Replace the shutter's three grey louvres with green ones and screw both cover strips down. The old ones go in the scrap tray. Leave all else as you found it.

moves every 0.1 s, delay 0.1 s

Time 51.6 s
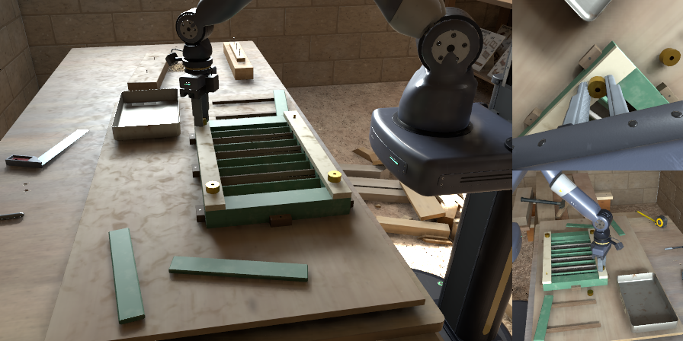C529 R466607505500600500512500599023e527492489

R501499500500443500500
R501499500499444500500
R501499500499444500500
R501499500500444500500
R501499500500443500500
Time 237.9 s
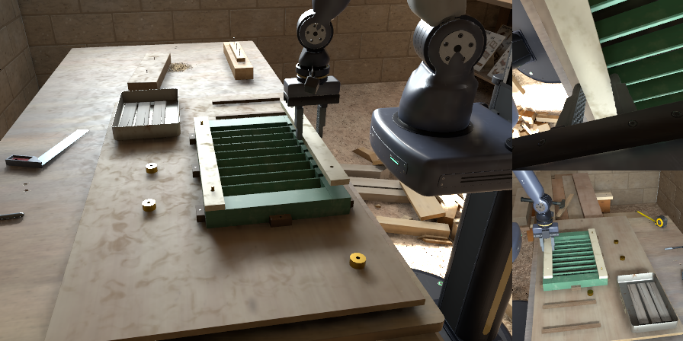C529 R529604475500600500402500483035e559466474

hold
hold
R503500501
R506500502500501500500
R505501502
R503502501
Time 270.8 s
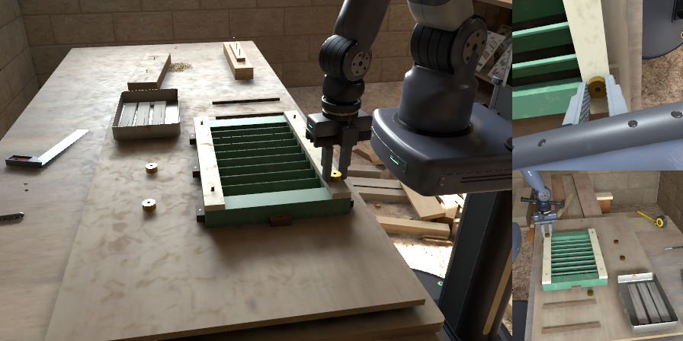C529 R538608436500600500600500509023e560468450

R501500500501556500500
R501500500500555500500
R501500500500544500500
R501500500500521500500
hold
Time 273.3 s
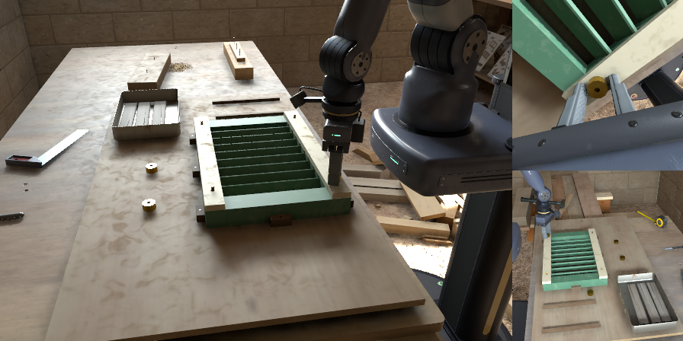C529 R538608436500600500506500600033e560468450

R500500500500447500500
R500500501500447500500
R500500501500449500500
R500499501500449499500
R501499501500448499500
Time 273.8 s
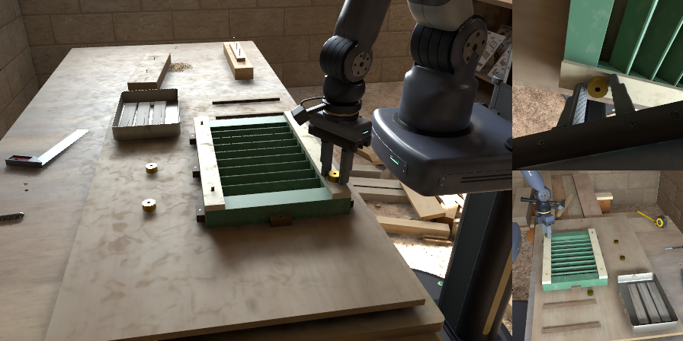C529 R538608436500600500421500561033e559469450

R500500500499452500500
R500500500499470500500
R500500501500489500500
hold
R501500501500500500467
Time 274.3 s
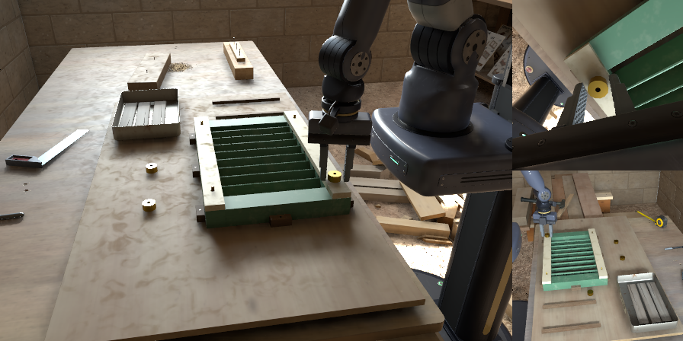C529 R538608436500600500400500510033e559469450

hold
hold
hold
R501499500500504500500
R501499500500523500500
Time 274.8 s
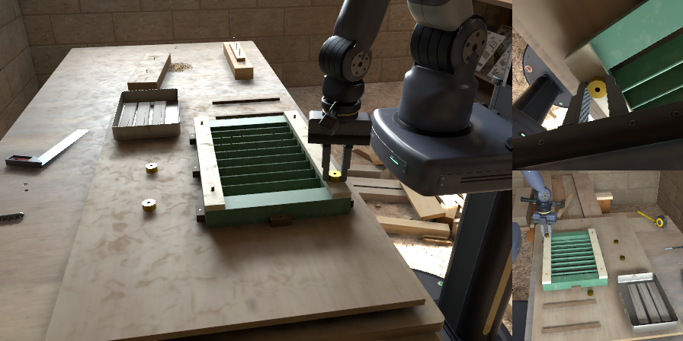C529 R538608436500600500401500510023e559469450

R501499500500544500500
R501499501500554500500
R501499501501555500500
R501499501501556500500
R501499501500555500500
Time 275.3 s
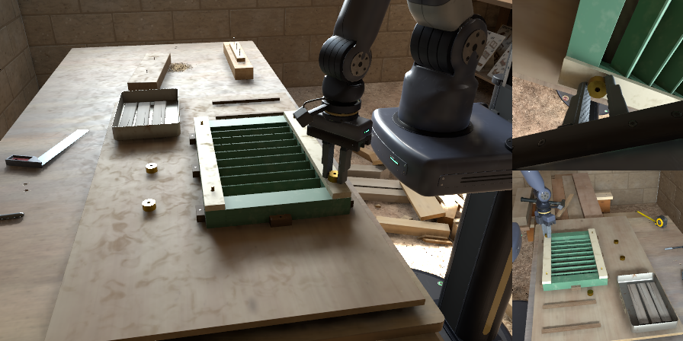C529 R538608436500600500441500581023e559469450

R501499501500555500500
R501499501501554500500
R501499501501556500500
R501499501501555500500
R501499501501556500500
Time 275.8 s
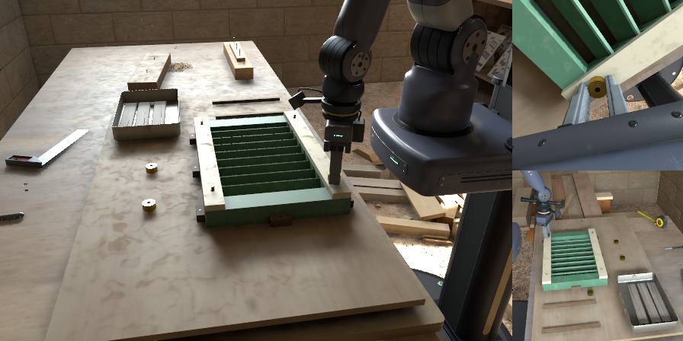C529 R538608436500600500539500592023e559469450

R501499501501554500500
R501499501501555500500
R501499501501555500500
R501499501501555500500
R501499501501555500500
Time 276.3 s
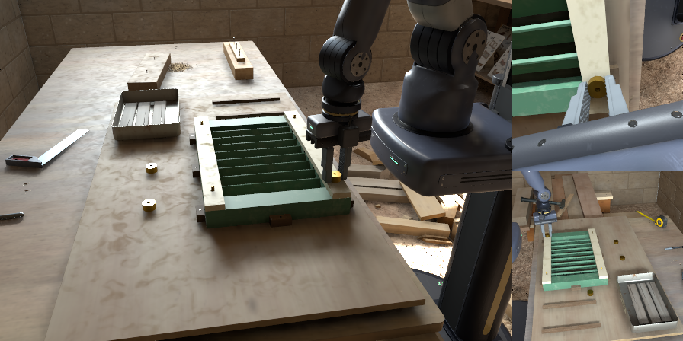C529 R538608436500600500599500515023e559469450

R501499501501555500500
R501499501500553500500
R501499501500535500500
hold
hold
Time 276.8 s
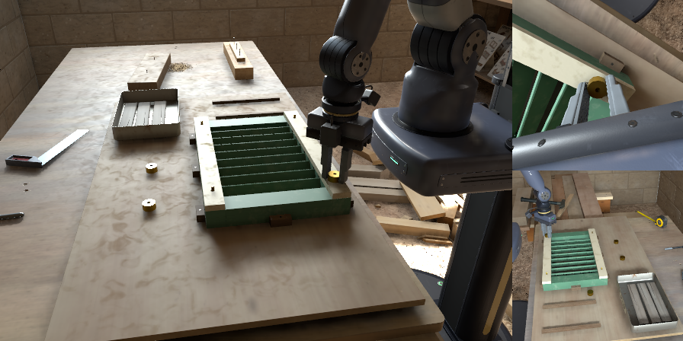C529 R538608436500600500580500440025e559469450

hold
R501500500500502500513
hold
hold
hold
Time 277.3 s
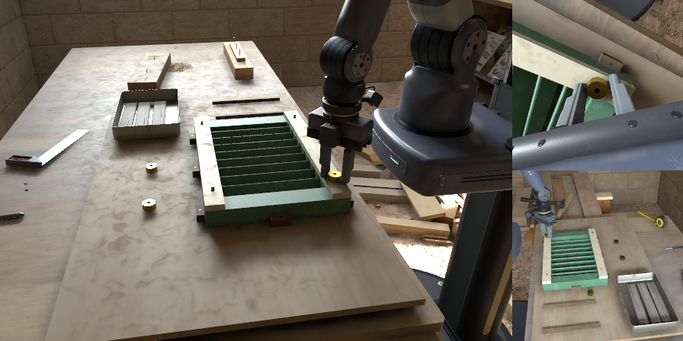C529 R538608436500600500579500439037e559469449

R499492501499497500500
R498480501499493500500
R487477500500482500504
R467485498500468500500
R451493497500459499500
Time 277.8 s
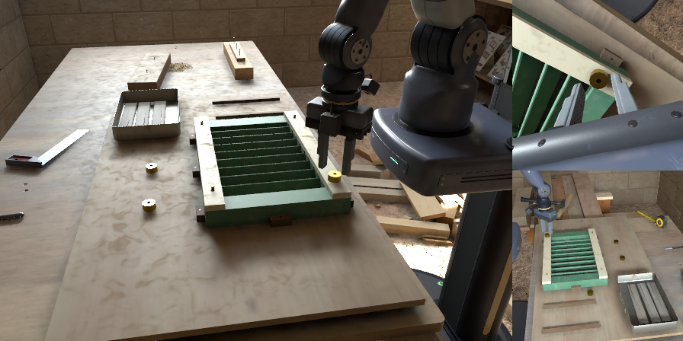C529 R534601436500600500590500456041e564466454

R446498497500458499500
R446499497500459500500
R446500497500459501500
R446500497500458501500
R447500498500459500500
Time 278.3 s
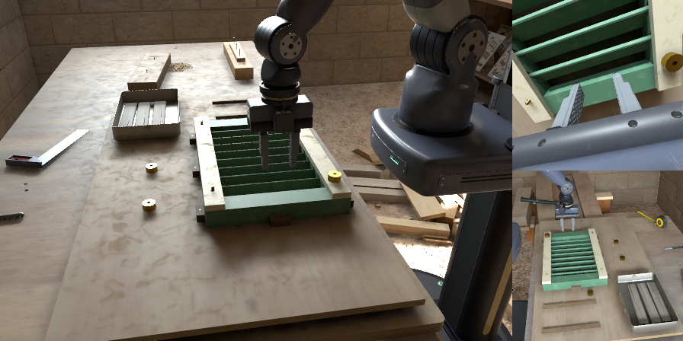C529 R508600434500600500597500524041e552472453

R447500497499459500500
R447500497499459500500
R446500497500459501500
R447500497500459501500
R447499497499458501500
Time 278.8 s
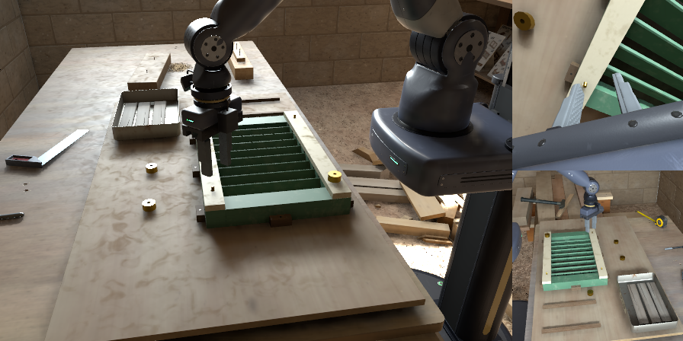C529 R476600432500600501547499588041e533486451

R447500498499459500500
R450507498500457500500
R457519497500452501500
R470528498499454501500
R487531500499465501500
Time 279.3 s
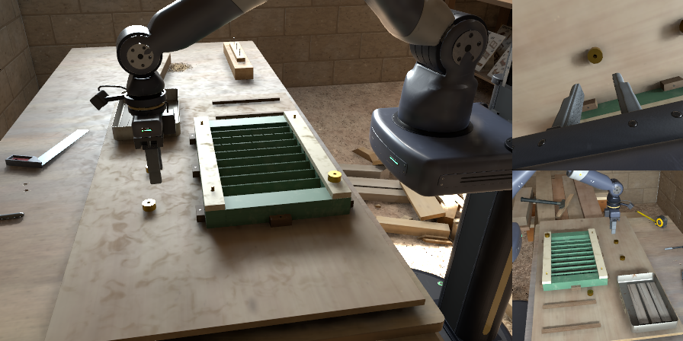C529 R451604430501600500474500597041e521501450

R497523500500478501500
R500511500500490501500
hold
hold
hold
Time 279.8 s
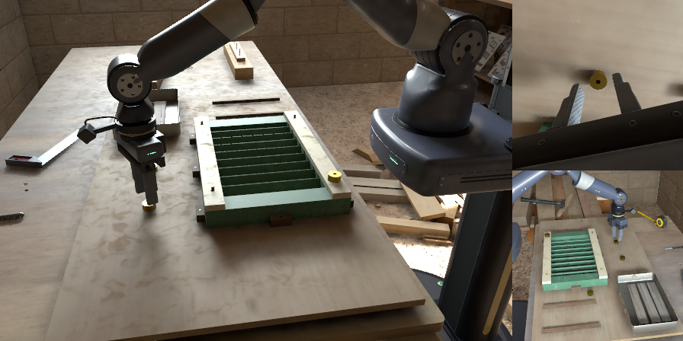C529 R448614430500600500442500581041e516509449

hold
hold
hold
R501498501
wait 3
R502506501
R502513501
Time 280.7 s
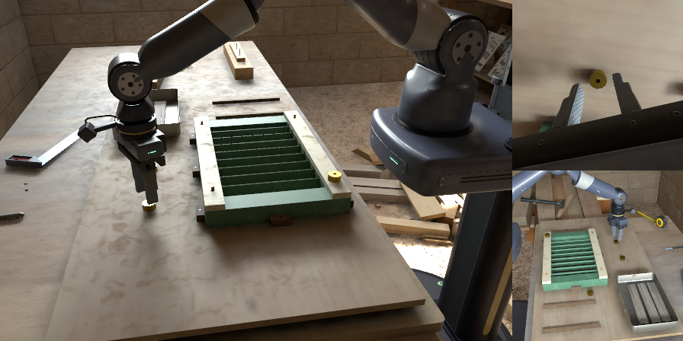C529 R448613430500600500442500581041e516509449

R501516501
R501514501
R501508501
hold
hold
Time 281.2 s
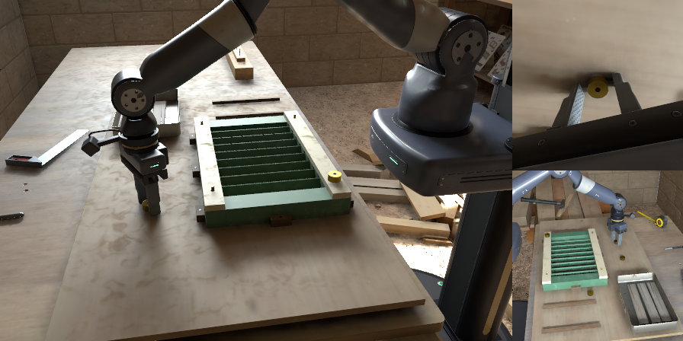C529 R448620430500600500442500581042e515513449

R501499501500500500460
R501499501500500500460
R501499501500500500465
hold
hold
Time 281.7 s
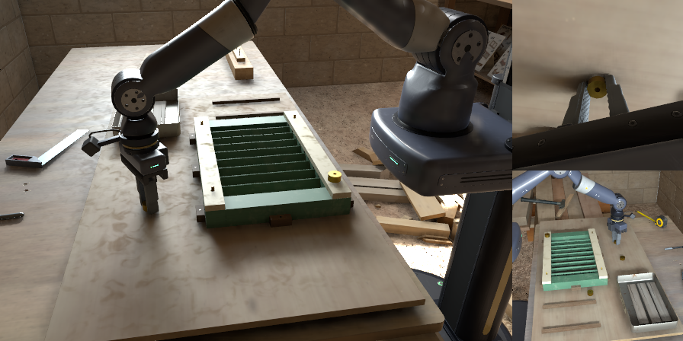C529 R448620430500600500442500581023e515513449

hold
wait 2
R500488500500494500500
R500475500500487500500
R501467500500473500500
R502465501500458500500
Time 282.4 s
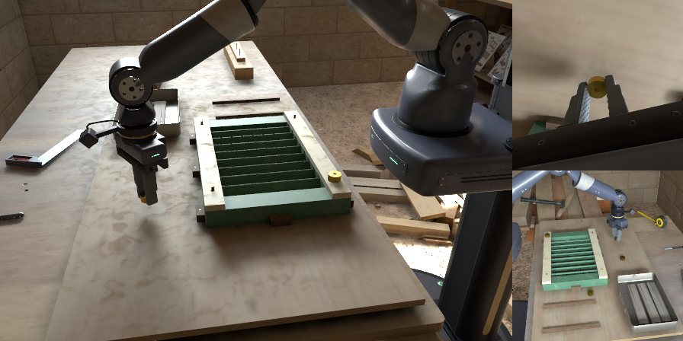C529 R448612430500600500426500567023e517508450

R505467500499451500500
R510472500499450500500
R518481499500451500500
R525487498500450500500
R532493498500450499500
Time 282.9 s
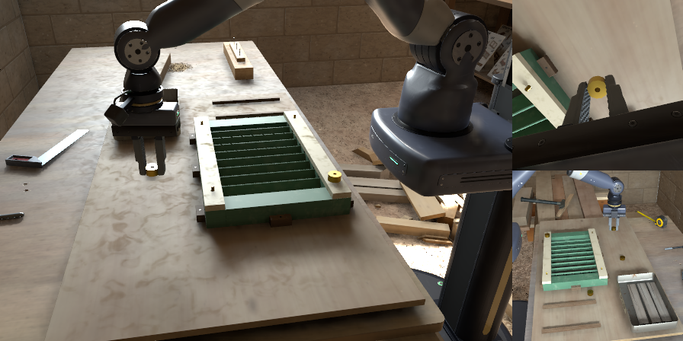C529 R455599429500600500402500482023e524496450

R535497497500450499500
R537499497500450500500
R536499497500451500500
R536500497500450500500
R534502497499452500500
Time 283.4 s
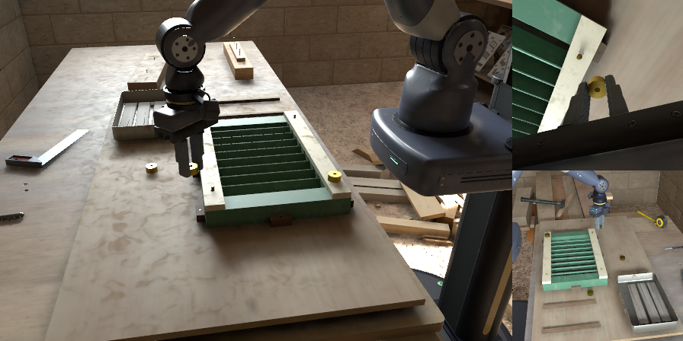C529 R474599428500600500456500410023e534485449

R528506498499455500500
R520508499500461499500
R511507500500474499500
R504503501500489500500
R501501501
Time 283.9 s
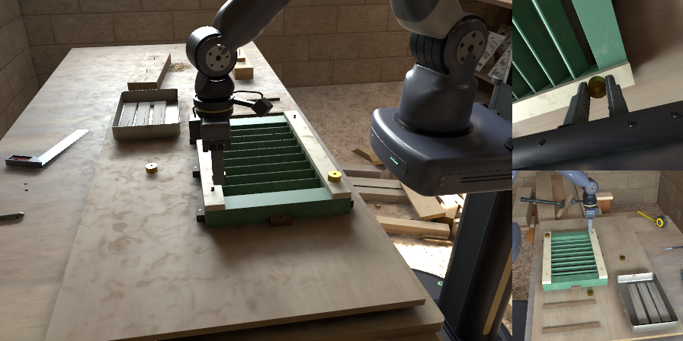C529 R483602427500600500512500401023e537483449

hold
hold
hold
R495503500
R490506499
R492507500
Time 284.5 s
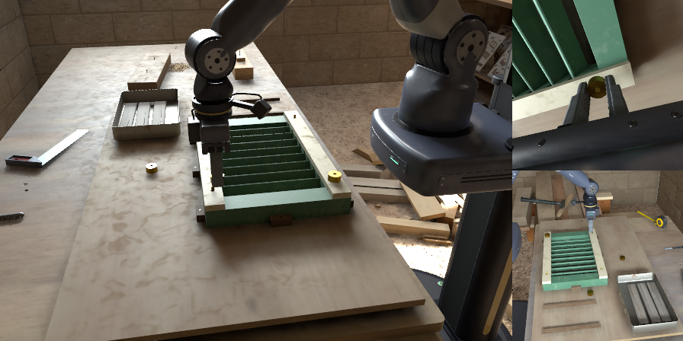C529 R481604426500600500512500401023e535485448

R497506500
R501505500
R501504500
R501502501
R501501501
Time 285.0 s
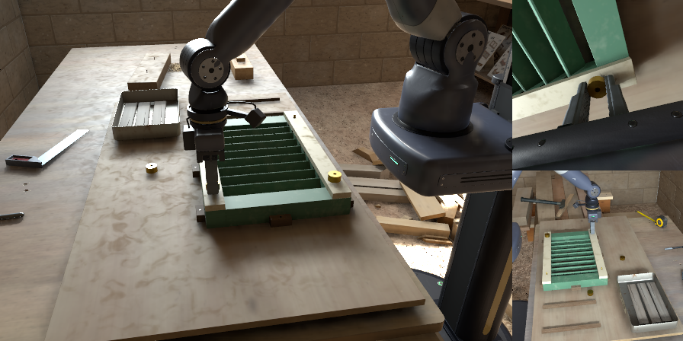C529 R480607426500600500512500401023e534486447

hold
hold
R501500501500523500500
R501501501500546500500
R501501501500555500500
R501501501500556500500
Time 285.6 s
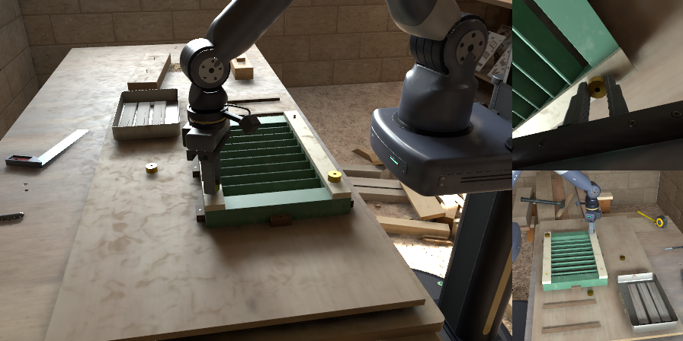C529 R480607426500600500460500408023e534487448

R501501501500556500500
R501501501500556500500
R501501500500556500500
R501501500501556500500
R501501500501556500500
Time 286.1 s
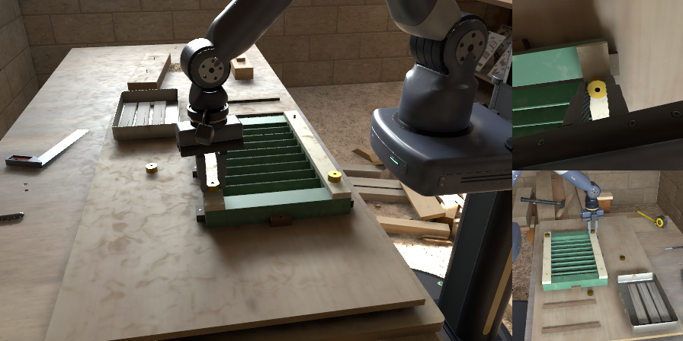C529 R480607426500600500401500489023e534486448

R501500501500555500500
R501501501500556500500
R501501501501557500500
R501501501500556500500
R501501501500557500500
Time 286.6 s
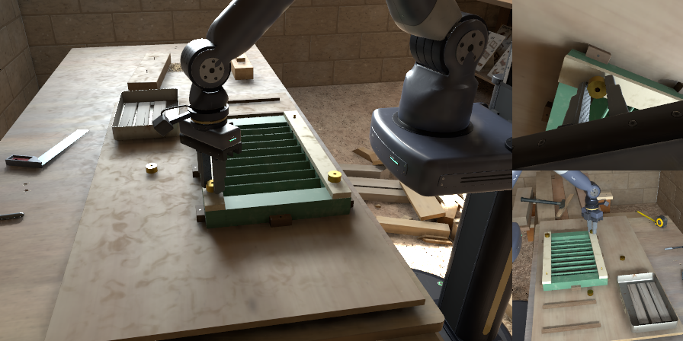C529 R480607426500600500441500580023e534486448

R501501501501556500500
R501500501501555500500
R501500501501556500500
R501501501501556500500
R501501501501557500500
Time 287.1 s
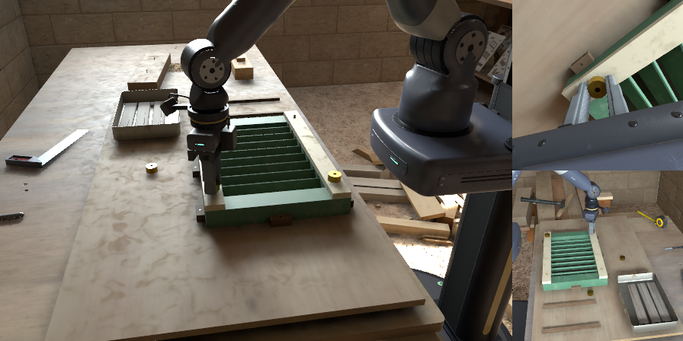C529 R480607426500600500539500592023e534486448

R501501501501557500500
R501500501501555500500
R501500501501556500500
R501500501500555500500
R501500501500557500500
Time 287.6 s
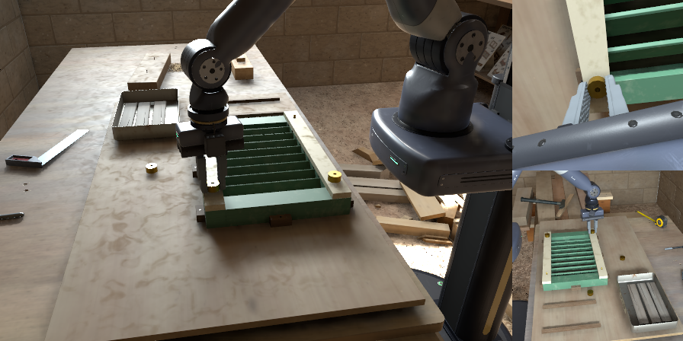C529 R480607426500600500599500512023e534486448

R501501501501556500500
R501501501500555500500
R501500501500556500500
R502500501500552499500
R502500501500533500500
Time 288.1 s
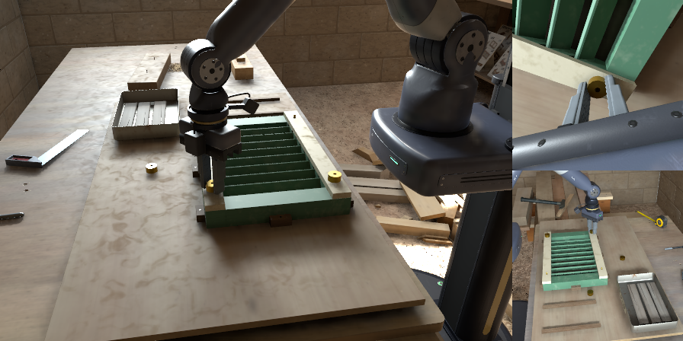C529 R480607426500600500562500422023e534486448

R502500501500512500500
hold
hold
R502501501500500499510
hold
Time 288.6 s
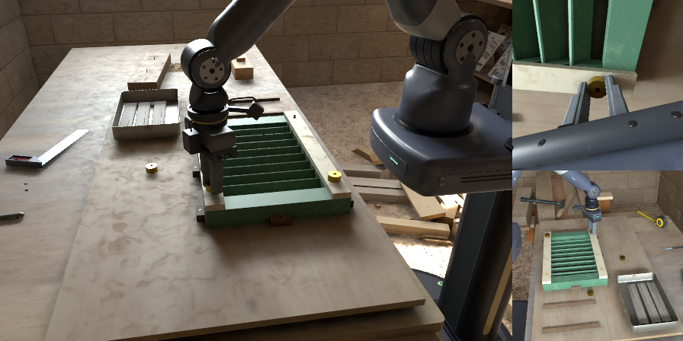C529 R480607426500600500553500415023e534487448

hold
R500499501500499500500
R500499501500495500500
R501499501500477500500
R501499500500456500500
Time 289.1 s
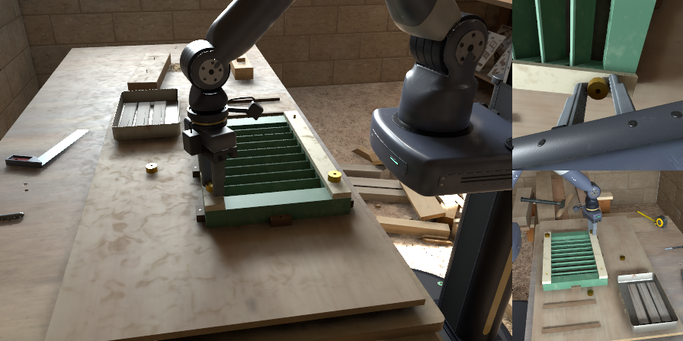C529 R480607426500600500564500424033e533487447

R501499500499445500500
R500499501499443500500
R500499501500444500500
R501499501500445500500
R501499501499445500500
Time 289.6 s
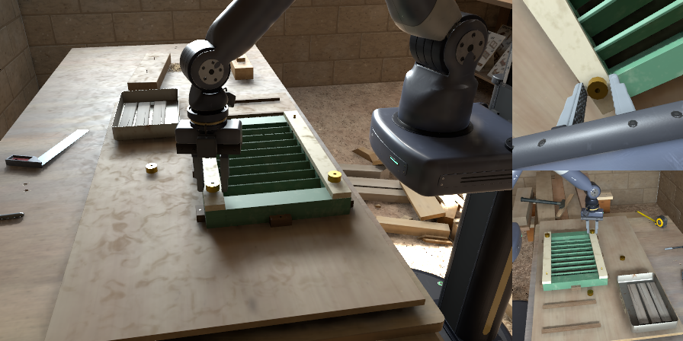C529 R480607426500600501599500516033e533487447

R501499501499443500500
R501499500500444500500
R501499500500444500500
R500499501500444500500
R500499501499443500500
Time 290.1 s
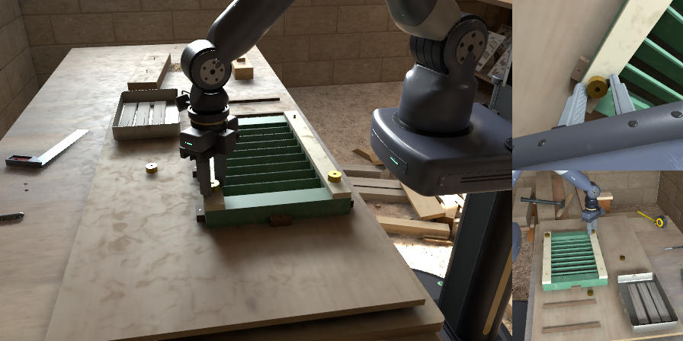C529 R480607426500600500545500589033e534487447

R501499501499444500500
R501499501500445500500
R500499501500444500500
R500499500500444500500
R501499501500444500500
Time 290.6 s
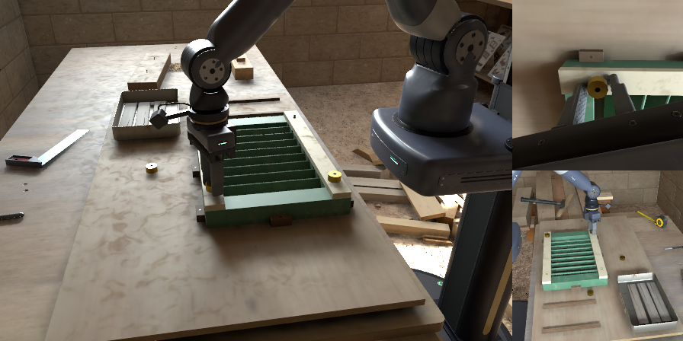C529 R480607426500600500436500577033e534486447

R501499501500445500500
R501499501500444500500
R501499500500444500500
R501499500500445500500
R500499501500444500500
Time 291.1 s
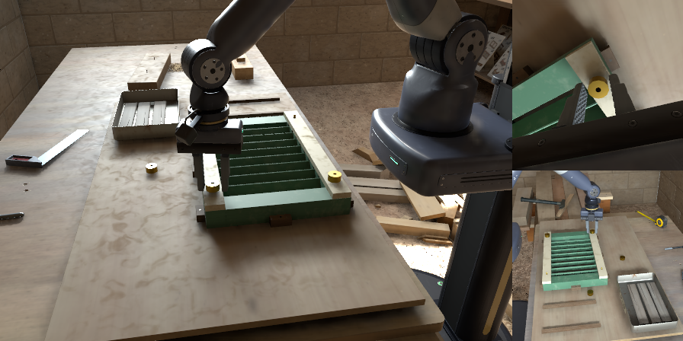C529 R480607426500600500401500484033e534486447

R500499501499443500500
R501499501499443499500
R501499501500444500500
R501499501500447500500
R501499501500467500500
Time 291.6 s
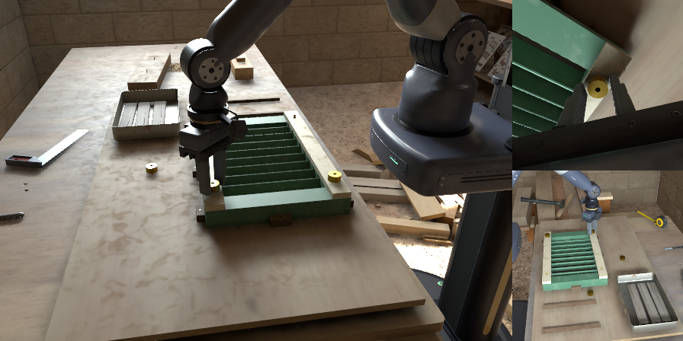C529 R480607426500600500463500407033e534486448

R501499501500488500500
hold
R501499500500500500467
hold
hold
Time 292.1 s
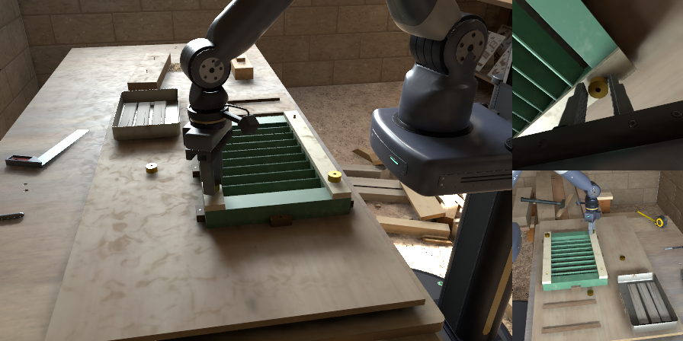C529 R480607426500600500473500404024e534486447

hold
R500500501500504500500
R500500501500524500500
R500500501500545501500
R501500501500554501500
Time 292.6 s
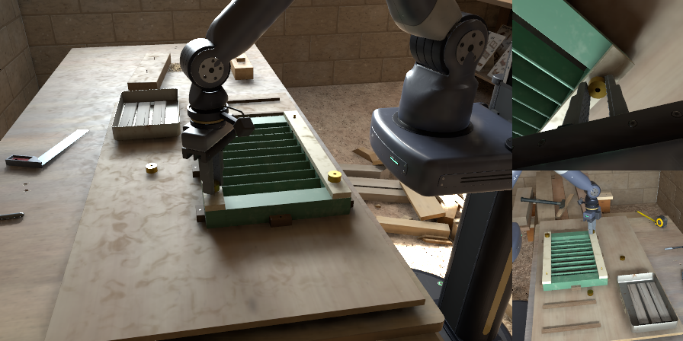C529 R480607426500600500443500418023e534486447

R501500501500556500500
R501500501500557500500
R501500502500557500500
R501500502501556500500
R501500502501556500500
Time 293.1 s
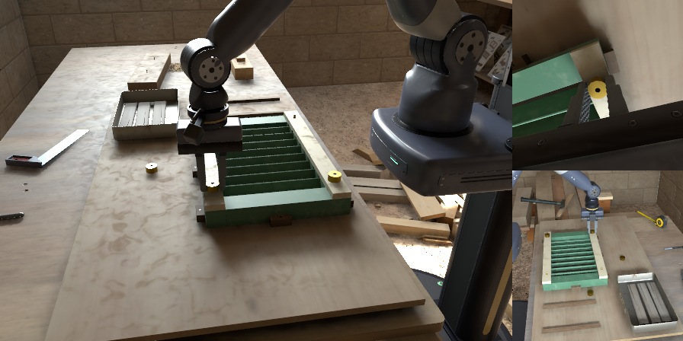C529 R480607426500600500400500509023e534486448

R501500502500556500500
R502500502500556500500
R502500502501556500500
R502500501501555500500
R502500501500556500500
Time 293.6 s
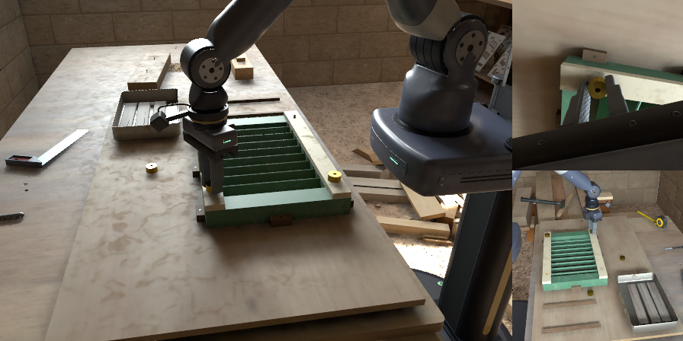C529 R480607426500600500457500590023e534486448

R502500501500557500500
R502500501501556500500
R502500501501557500500
R502500501500556500500
R502500501500556500500
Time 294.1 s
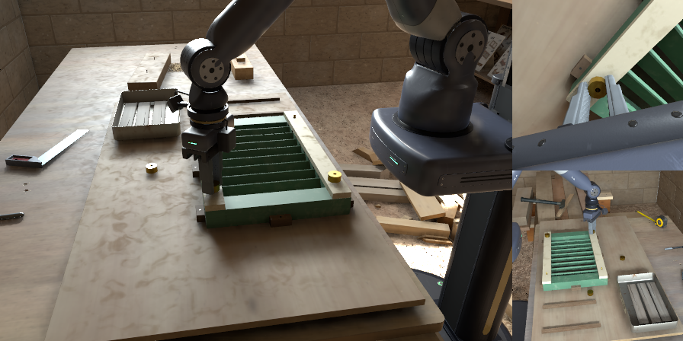C529 R480607426499600500558500582023e534486448

R502500501500555499500
R502500500500556499500
R502500500501556500500
R502500500501556500500
R501500500500556500500
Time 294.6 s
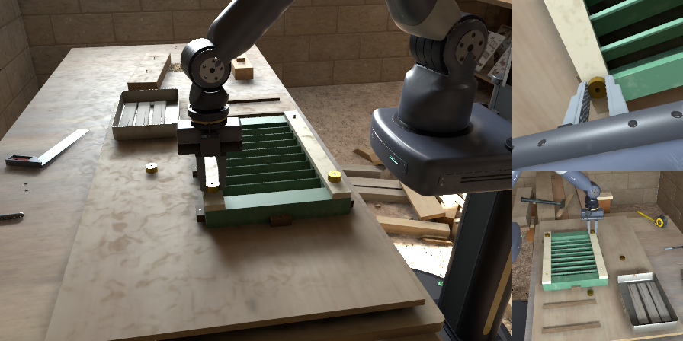C529 R480607426500600500600500492023e534486448

R501500500500557500500
R501500500500556500500
R501500500500553500500
R501500500500532500500
R501499500500512500500
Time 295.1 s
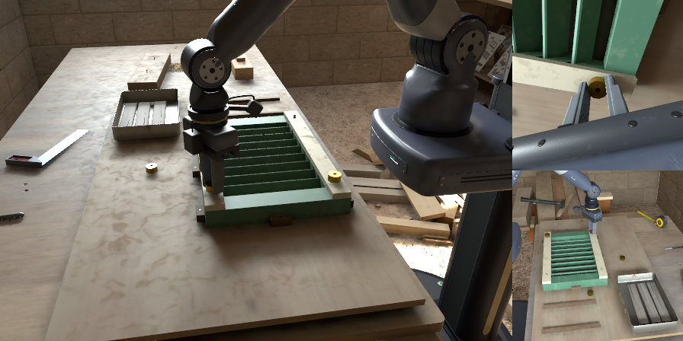C529 R480607426500600500555500416023e534486448

hold
hold
R501499500500499500510
hold
hold
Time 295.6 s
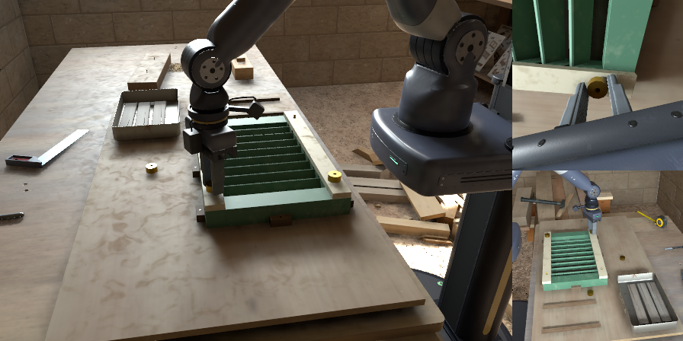C529 R480607426500600500554500416033e534486447

hold
R500500501500496500500
R500500501500477500500
R501499501500456500500
R501499501500447500500
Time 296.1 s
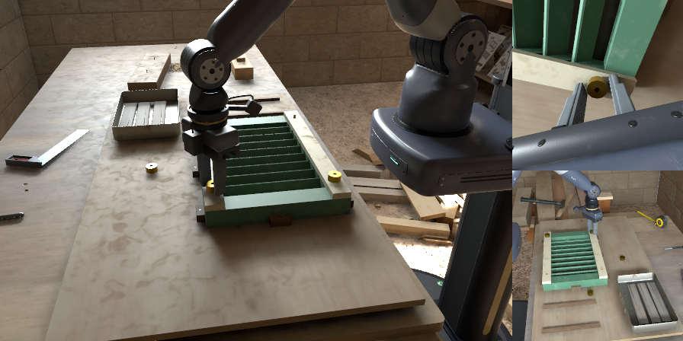C529 R480607426500600500579500439033e534486447

R501499501500445500500
R500499501499444499500
R501499501499443499500
R501500501500445500500
R501500501500444500500
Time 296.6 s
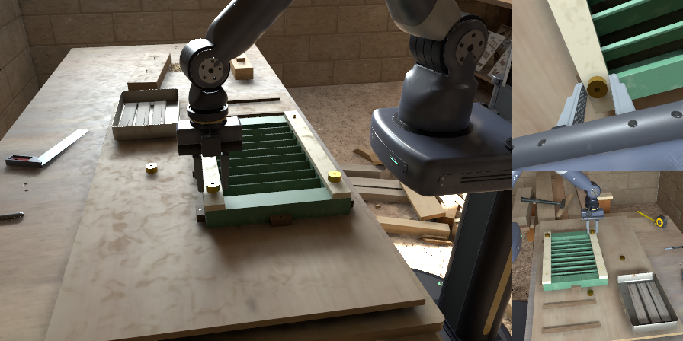C529 R480607426500600500593500536033e534486447

R501499501499444500500
R500499501499445500500
R501499500500444500500
R501499500500444500500
R501499501500444500500
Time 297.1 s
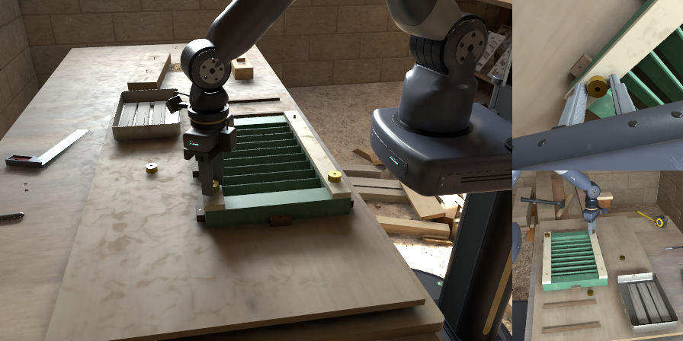C529 R480607426500600500515500599033e534486447

R500499501500444500500
R500500501500445500500
R501500501499443500500
R501499501499443499500
R500499501500444500500
